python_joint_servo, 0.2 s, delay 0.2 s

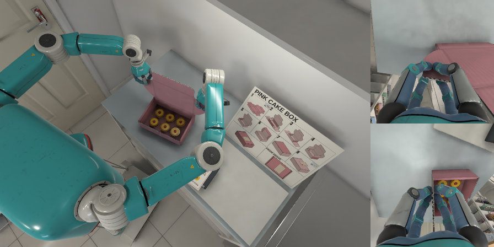R joints 69 45 -49 67 81 -99 -107, 566 -284 1036, -4 10 -99, -75 65 10, 6, tips 0 -8 124, 11 0 124, 0 11 124, -8 0 125. L joints 93 22 -82 61 -78 78 17, 537 22 1036, -1 -11 -99, 77 -63 7, 6, tips 0 10 124, 10 0 124, 0 -10 124, -10 0 124. Torso joints 523. Base. Camera 115 -464 1886, 36 22 -91, 53 -85 0
right.servo_j([1.201, 0.791, -0.858, 1.166, 1.411, -1.725, -1.875])
right.gripper.move(0.006)
right.move_thumb(0.000, -0.008, 0.124)
right.move_index(0.011, 0.000, 0.124)
right.move_middle(0.000, 0.011, 0.124)
right.move_ring(-0.008, 0.000, 0.125)
left.servo_j([1.619, 0.389, -1.435, 1.072, -1.369, 1.370, 0.291])
left.gripper.move(0.006)
left.move_thumb(0.000, 0.010, 0.124)
left.move_index(0.010, 0.000, 0.124)
left.move_middle(0.000, -0.010, 0.124)
left.move_ring(-0.010, 0.000, 0.124)
torso.move(0.523)
base.move(0.000, 0.000, 0.000)

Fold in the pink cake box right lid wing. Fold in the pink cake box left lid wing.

right.servo_j([1.128, 0.851, -0.811, 1.365, 1.380, -1.707, -1.376])
right.gripper.move(0.000)
right.move_thumb(0.000, 0.010, 0.114)
right.move_index(-0.012, 0.000, 0.110)
right.move_middle(0.000, -0.012, 0.110)
right.move_ring(0.012, 0.000, 0.111)
left.servo_j([1.642, 0.433, -1.475, 1.239, -1.408, 1.303, 0.825])
left.gripper.move(0.000)
left.move_thumb(0.000, -0.006, 0.115)
left.move_index(-0.011, 0.000, 0.110)
left.move_middle(0.000, 0.012, 0.111)
left.move_ring(0.010, 0.000, 0.111)
